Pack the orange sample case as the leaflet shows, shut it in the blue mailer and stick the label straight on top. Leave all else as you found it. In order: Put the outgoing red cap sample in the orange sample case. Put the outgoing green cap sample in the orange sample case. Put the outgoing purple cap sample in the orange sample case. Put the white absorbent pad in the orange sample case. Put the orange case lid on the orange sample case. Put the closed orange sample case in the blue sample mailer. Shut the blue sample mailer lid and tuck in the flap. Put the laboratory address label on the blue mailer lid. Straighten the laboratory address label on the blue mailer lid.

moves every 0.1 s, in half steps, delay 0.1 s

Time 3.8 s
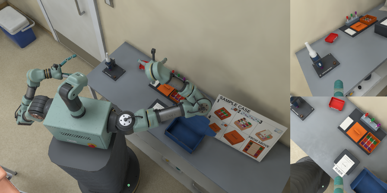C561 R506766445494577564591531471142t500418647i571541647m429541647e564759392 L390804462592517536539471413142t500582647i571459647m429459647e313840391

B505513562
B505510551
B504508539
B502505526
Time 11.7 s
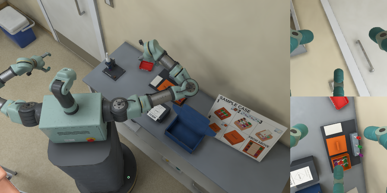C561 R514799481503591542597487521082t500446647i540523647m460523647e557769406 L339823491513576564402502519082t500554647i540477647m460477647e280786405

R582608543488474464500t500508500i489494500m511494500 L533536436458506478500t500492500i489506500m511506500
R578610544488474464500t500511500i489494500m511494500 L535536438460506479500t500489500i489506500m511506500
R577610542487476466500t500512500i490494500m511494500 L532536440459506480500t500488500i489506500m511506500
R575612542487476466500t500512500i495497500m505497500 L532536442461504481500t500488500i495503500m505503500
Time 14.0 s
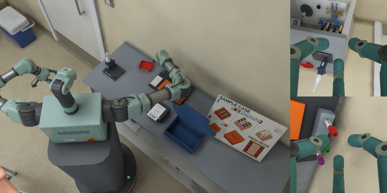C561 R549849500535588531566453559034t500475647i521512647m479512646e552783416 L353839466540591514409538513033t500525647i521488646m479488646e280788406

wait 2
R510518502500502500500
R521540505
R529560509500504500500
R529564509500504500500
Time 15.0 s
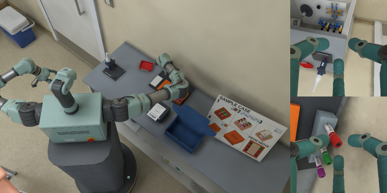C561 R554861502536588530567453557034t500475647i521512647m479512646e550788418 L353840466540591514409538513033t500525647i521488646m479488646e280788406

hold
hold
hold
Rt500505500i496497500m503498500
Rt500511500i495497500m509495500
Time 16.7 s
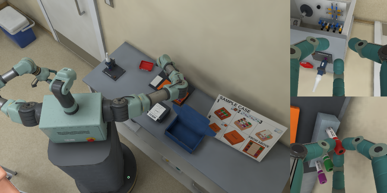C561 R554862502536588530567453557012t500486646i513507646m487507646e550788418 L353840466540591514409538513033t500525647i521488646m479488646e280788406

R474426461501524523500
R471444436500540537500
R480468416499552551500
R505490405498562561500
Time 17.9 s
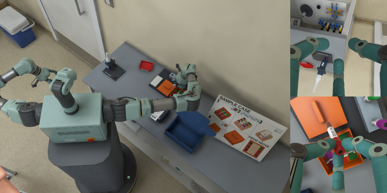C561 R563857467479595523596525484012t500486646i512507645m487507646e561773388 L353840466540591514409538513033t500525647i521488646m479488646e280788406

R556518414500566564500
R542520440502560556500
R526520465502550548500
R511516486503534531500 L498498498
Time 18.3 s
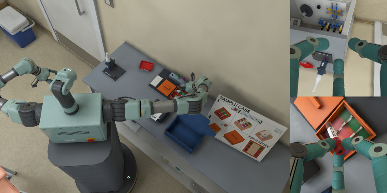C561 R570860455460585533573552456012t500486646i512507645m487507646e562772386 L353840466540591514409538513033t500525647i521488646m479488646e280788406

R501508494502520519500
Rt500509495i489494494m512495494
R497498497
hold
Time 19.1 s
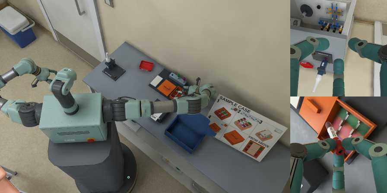C561 R571864454453580538561560449012t500487645i512507645m488507646e561776388 L353840466540591514409538513033t500525647i521488646m479488646e280788406

R487552505
R489536504
hold
hold
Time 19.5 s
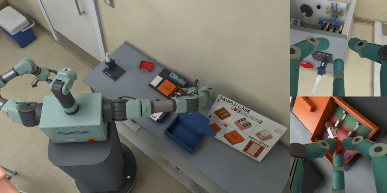C561 R570871455451579537561561449012t500487645i512507645m488507646e560782391 L353840466540591514409538513033t500525647i521488646m479488646e280788406

hold
hold
hold
Rt500507497i491495496m509496496
R498496500t500502499i497498499m503499499
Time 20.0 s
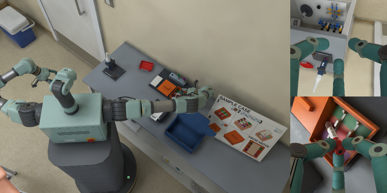C561 R569871455451579537561561449012t500487645i512507645m488507646e560782391 L353840466540591514409538513033t500525647i521488646m479488646e280788406

Rt500499500i501500500m499500500
Rt500498500i502501500m498501500
Rt500497500i502502500m497502500
Rt500496500i503502500m497502500
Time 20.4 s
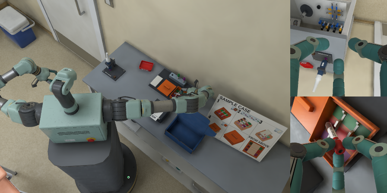C561 R569871455451579537561561449016t500485646i514508646m486508646e560782391 L353840466540591514409538513033t500525647i521488646m479488646e280788406

hold
Rt500496500i503502500m497502500
hold
Ri502501500
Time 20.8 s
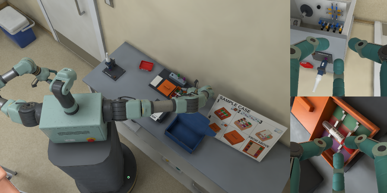C561 R569871455451579537561561449024t500480646i517510646m483510646e560782391 L353840466540591514409538513033t500525647i521488646m479488646e280788406

Rt500498501
hold
hold
R500460498500498500500t500498500i502501500m498501500
R500426498501494496500
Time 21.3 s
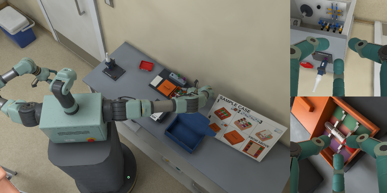C561 R569871455451579537561561449028t500478647i519511646m481511646e560782391 L353840466540591514409538513033t500525647i521488646m479488646e280788406

R493402511501478478500
R484402523502458457500
R475420537503440441500
R473438547503432431500
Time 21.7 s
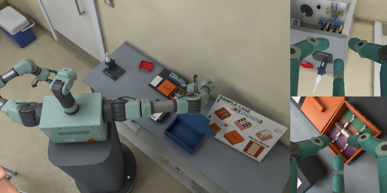C561 R568858458458586530577551461031t500476647i520511646m480512646e562772387 L353839465540591514409538513033t500525647i521488646m479488646e280788406

R473454553504428427500
R475464558505428425500
R476472562505428425500
R477478566505428425500
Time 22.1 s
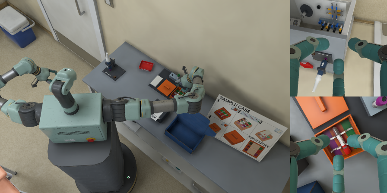C561 R565852466483596520598519494031t500476647i520511646m480512646e562772388 L353840466540591514409538513033t500525647i521488646m479488646e281788406

R478484577505428425500
R482492588505428425500e484540570
R484500597503428425500
R487506602504430427500
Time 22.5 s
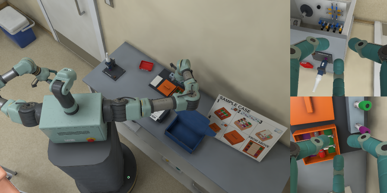C561 R563851476508598520596486526031t500476647i520511646m480512646e560775394 L353840466540591514409538513033t500525647i521488646m479488646e280788406

R489506594502438435500
R492506580502448445500
R496504554502464464500
hold
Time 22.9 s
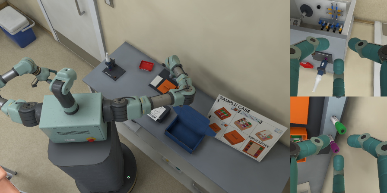C561 R562853491533590529571456555031t500476647i520511646m480512646e556782407 L353840466540591514409538513033t500525647i521488646m479488646e280788406

R500498510502492490500
hold
hold
hold
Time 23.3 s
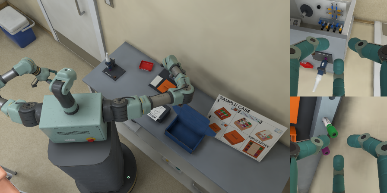C561 R562853493536588531567453557031t500476647i520511646m480512646e556783407 L353839466540591514409538513033t500525647i521488646m479488646e280788406

R500516500
R503532503
R505544503
R505546503
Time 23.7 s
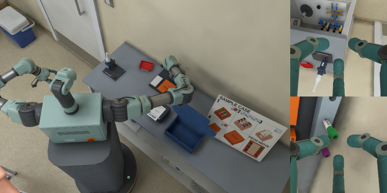C561 R562856493536588531567453557031t500476647i520511646m480512646e555784408 L353840466540591514409538513033t500525647i521488646m479488646e280788406

R506542501
R504536501
R502524500
hold
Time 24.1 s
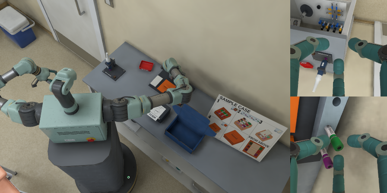C561 R564863494536588530568453557031t500476647i520511646m480512646e554787410 L353840466540591514409538513033t500525647i521488646m479488646e280788406

hold
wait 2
Rt500504500i497499500m503499500
Rt500505500i492496500m508495500
R498498498i495497500
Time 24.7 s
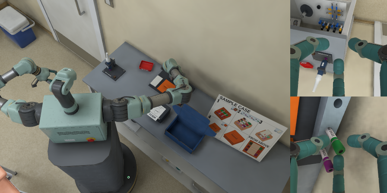C561 R564863494536588531568453557029t500478647i519511646m481511646e554787410 L353840466540591514409538513033t500525647i521488646m479488646e280788406

Rt500505500m504498500
Rt500505500i497498500m503499500
Rt500501499i498499499m502499499
Rt500504498i493496497m507496497
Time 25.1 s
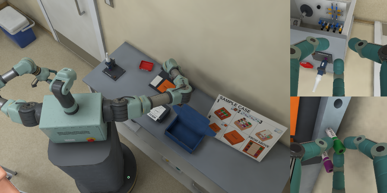C561 R564864494536588531568453557017t500484647i514508646m487508646e554787410 L353840466540591514409538513033t500525647i521488646m479488646e280788406

Rt500508496i489493494m512493494
R498492498t500510496i487493493m513492493
R500470498t500509496
R497444495500502502500
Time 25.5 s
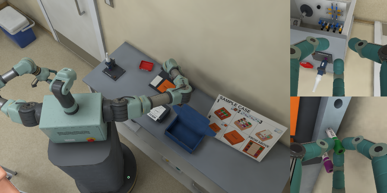C561 R563864494536588530568453557012t500485646i513507645m489506645e554787410 L353840466540591514409538513033t500525647i521488646m479488646e280788406

R488426483500510508500
R473424463499522520500
R470444444500538535500
R476466427499552549500
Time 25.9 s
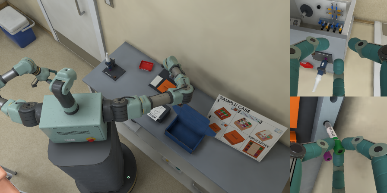C561 R562854491533590528573457553012t500485646i512506645m489506645e556782406 L353840466540591514409538513033t500525647i521488646m479488646e280788406

R497488423499562557500
R519502426498566561500
R536510430498568563500
R546512434500570564500
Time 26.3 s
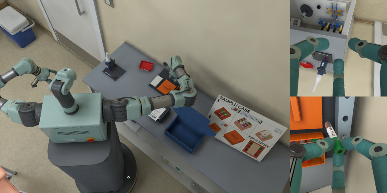C561 R560853480514597521594480528012t500485646i512506645m489506645e559778399 L353840466540591514409538513033t500525647i521488646m479488646e280788406

R550514435500570564500
R552514436500570564500
R552514434500570564500
R552514434500570564500
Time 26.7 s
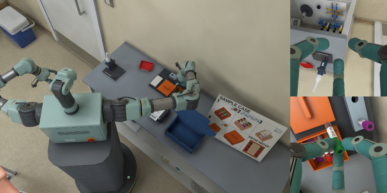C561 R567856471489597519599513493012t500485646i512506645m489506645e561776393 L353840466540591514409538513033t500525647i521488646m479488646e280788406

R549514437500568564500
R543516444501566560500
R532520460502560554500
R518522475502550544500
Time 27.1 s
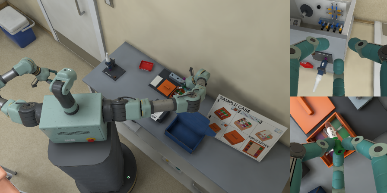C561 R574858462467590527582542461012t500485646i512506645m489506645e561776390 L353840466540591514409538513033t500525647i521488646m479488646e280788406

R507516487501534531500
R501508494
hold
hold
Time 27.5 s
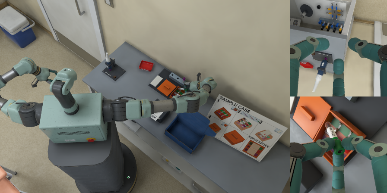C561 R575861460458584534565554447012t500485646i512506645m489506645e561779391 L353840466540591514409538513033t500525647i521488646m479488646e280788406

Rm512495494
hold
R498500498
R496518499500500502500
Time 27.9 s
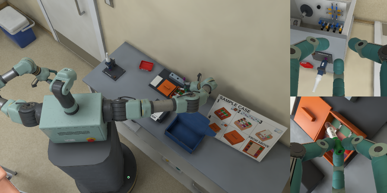C561 R575861460458584534565555447012t500485646i512506645m489506645e561779391 L353840466540591514409538513033t500525647i521488646m479488646e280788406

R493536503499498504500
R488548506
R486550507
R488534506
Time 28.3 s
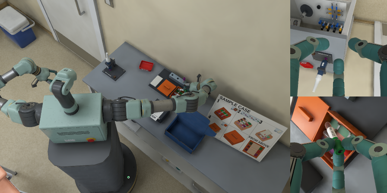C561 R575866461456583534564555447012t500485646i512506645m489506645e559784395 L353840466540591514409538513033t500525647i521488646m479488646e280788406

hold
hold
Ri488495495
R498498498
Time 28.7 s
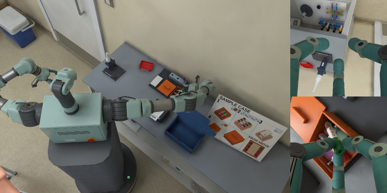C561 R574870462456583534564556447012t500485646i512506645m489506645e559786396 L353840466540591514409538513033t500525647i521488646m479488646e280788406

hold
hold
Rt500506497i491496495m509495495
Rt500502499i497499498m503498498
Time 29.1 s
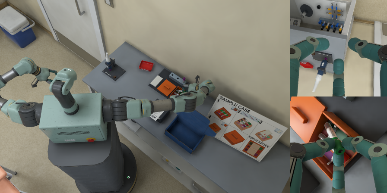C561 R574870462456583534564555447012t500485646i512507646m489506646e559786396 L353840466540591514409538513033t500525647i521488646m479488646e280788406

Rt500499500i501500500m499500500
Rt500498500i502501500m498501500
Rt500497500i503502500m497502500
Rt500496500i503502500m497502500
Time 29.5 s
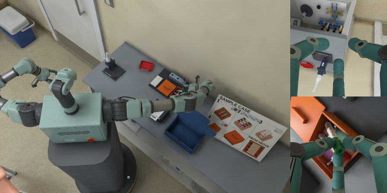C561 R574870462456583534564555447017t500483646i515508646m487507646e559786396 L353840466540591514409538513033t500525647i521488646m479488646e280788406

Rt500497500i503502500m497502500
Rt500498500i503502500m496502500
Rt500498500m497502500
Rt500498501i502501501m497502501
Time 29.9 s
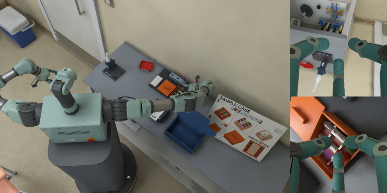C561 R574870462456583534564555447025t500480646i518510646m483510646e559786396 L353840466540591514409538513033t500525647i521488646m479488646e280788406

Ri501501501
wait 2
R499460496t500499500i501501500m499501500
R498426498499496494500
R495404503501478480500m499501500
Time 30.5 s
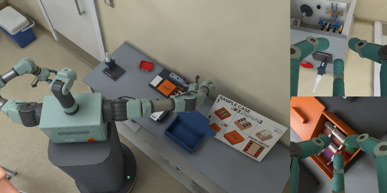C561 R574869462456583533564555447029t500478647i519511647m481511647e559784395 L353840466540591514409538513033t500525647i521488646m479488646e280788406

R489404512501456461500t500499500
R483422519502440445500
R482440525502430435500
R481456529503428431500
